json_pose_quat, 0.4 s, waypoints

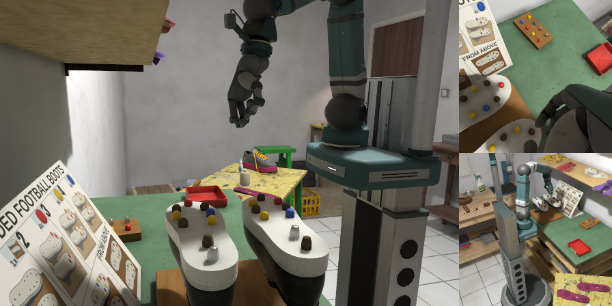R 440 258 348, -5 64 -76, 28 -73 -63, 12, tips 17 28 107, 17 66 108, 6 44 74. Base. Camera 638 882 409, -24 -95 -19, -97 24 1
{"arm": {"position": [0.440, 0.258, 0.348], "rotation": [0.342, -0.929, -0.140, -0.025], "gripper": 0.012, "thumb": [0.017, 0.028, 0.107], "index": [0.017, 0.066, 0.108], "middle": [0.006, 0.044, 0.074]}, "base": [0.000, 0.000, 0.000]}

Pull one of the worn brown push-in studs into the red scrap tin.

{"arm": {"position": [0.431, 0.256, 0.318], "rotation": [0.320, -0.877, -0.357, -0.022], "gripper": 0.013, "thumb": [0.017, 0.027, 0.106]}}
